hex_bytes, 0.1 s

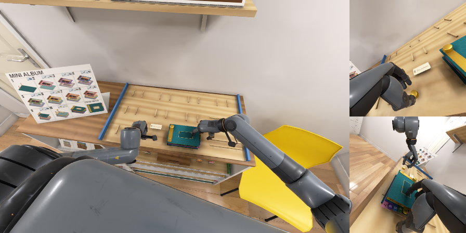R 141 648 312, -15 99 5, -94 -15 30, 47, tips 17 3 123, 27 90 125, 6 44 75, -13 40 67. L -167 654 322, 0 100 1, 12 1 -99, 26, tips 17 -25 124, 25 -68 124, 6 -68 124, -13 -40 66. Base. Head 19 56. Camera 706, 0 83 56, 100 0 0

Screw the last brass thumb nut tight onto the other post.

80080080080080080089180080080080080080080080080080080080080080084D800800800BBD800800800800800800800800800800800800800800800800800
